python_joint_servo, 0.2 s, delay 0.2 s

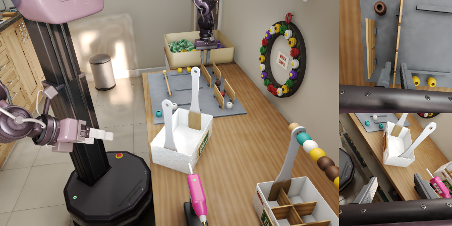R joints 64 83 -99 98 -25 35 3, 438 -296 239, 25 74 -63, 88 9 46, 74. L joints 73 77 -121 74 -43 8 -139, 347 566 104, 0 0 -100, -77 -63 0, 18. Torso joints 887. Base. Camera 874 -604 656, -46 68 -57, 85 53 -5
right.servo_j([1.117, 1.442, -1.737, 1.702, -0.445, 0.615, 0.055])
right.gripper.move(0.074)
left.servo_j([1.269, 1.343, -2.108, 1.294, -0.742, 0.140, -2.425])
left.gripper.move(0.018)
torso.move(0.887)
base.move(0.000, 0.000, 0.000)

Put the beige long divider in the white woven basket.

left.servo_j([1.263, 1.340, -2.109, 1.292, -0.734, 0.140, -2.422])
